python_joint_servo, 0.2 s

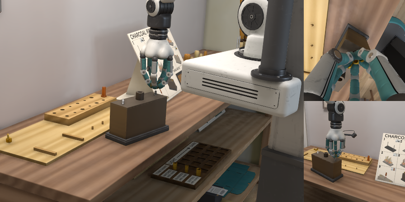R joints 9 23 128 0 29 -165, 462 -66 156, 0 0 -100, -92 40 0, 13, tips 0 -9 145, 11 -3 147, 10 13 147, -10 15 147, -10 -4 148. Torso joints 745. Base. Camera -531 1188 580, 60 -75 -29, -77 -64 6
arm.servo_j([0.163, 0.403, 2.226, -0.006, 0.515, -2.888])
arm.gripper.move(0.013)
arm.move_thumb(0.000, -0.009, 0.145)
arm.move_index(0.011, -0.003, 0.147)
arm.move_middle(0.010, 0.013, 0.147)
arm.move_ring(-0.010, 0.015, 0.147)
arm.move_little(-0.010, -0.004, 0.148)
torso.move(0.745)
base.move(0.000, 0.000, 0.000)

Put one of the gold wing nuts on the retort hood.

arm.servo_j([0.163, 0.425, 2.227, -0.006, 0.490, -2.888])
arm.gripper.move(0.000)
arm.move_thumb(0.000, 0.001, 0.138)
arm.move_index(-0.007, 0.001, 0.135)
arm.move_middle(-0.004, -0.001, 0.136)
arm.move_ring(0.002, 0.001, 0.137)
arm.move_little(0.010, 0.005, 0.134)
